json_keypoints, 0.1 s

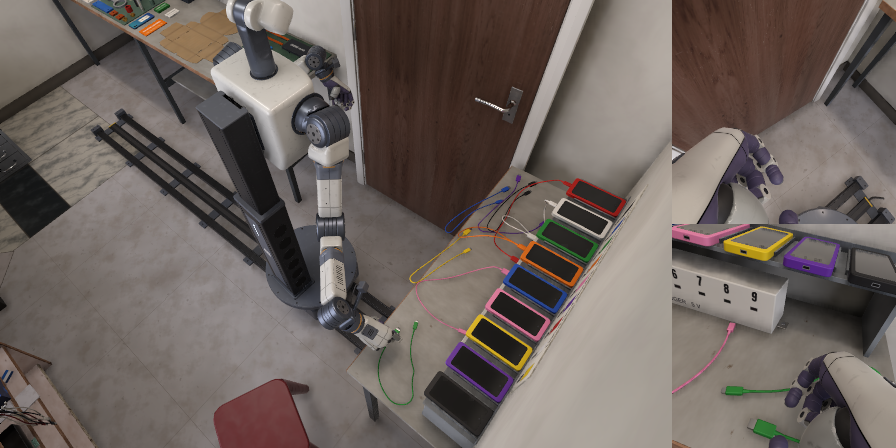R -128 -629 845, 46 4 -89, 9 -100 0, 16, tips 17 25 107, 17 69 108, 7 44 74, -10 41 65, -22 39 60. L 365 63 946, -51 -44 -74, -86 21 46, 14, tips 17 -26 106, 17 -67 108, 7 -43 74, -10 -40 66, -21 -39 60. Base. Camera -447 -918 2104, 31 45 -84, 72 -69 -10
{"right": {"points": [-182.7, -633.9, 951.3, -129.3, -611.0, 844.8, -126.1, -646.9, 844.7], "thumb": [17.2, 25.1, 106.7], "index": [17.5, 68.6, 108.0], "middle": [6.6, 43.7, 74.4], "ring": [-9.8, 40.7, 65.5], "little": [-21.5, 39.3, 59.5]}, "left": {"points": [425.8, 115.9, 1035.3, 350.4, 66.6, 954.2, 379.7, 59.5, 938.4], "thumb": [17.1, -26.2, 106.2], "index": [17.2, -67.3, 107.8], "middle": [6.5, -43.2, 74.4], "ring": [-9.7, -39.9, 65.9], "little": [-21.4, -38.8, 59.7]}, "base": [0.0, 0.0, 0.000]}

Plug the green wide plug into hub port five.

{"right": {"points": [-183.0, -632.1, 935.6, -130.1, -609.6, 828.8, -127.0, -645.3, 828.8], "thumb": [17.2, 24.9, 106.7], "middle": [6.6, 43.8, 73.7], "ring": [-9.9, 40.6, 65.1], "little": [-21.5, 39.3, 59.3]}, "left": {"points": [425.7, 116.0, 1034.9, 350.1, 66.8, 953.9, 379.8, 59.6, 937.9], "thumb": [17.1, -25.6, 106.8], "index": [17.1, -67.2, 107.9], "middle": [6.6, -43.3, 74.6], "little": [-20.8, -38.8, 59.1]}, "base": [0.0, -0.3, 0.000]}
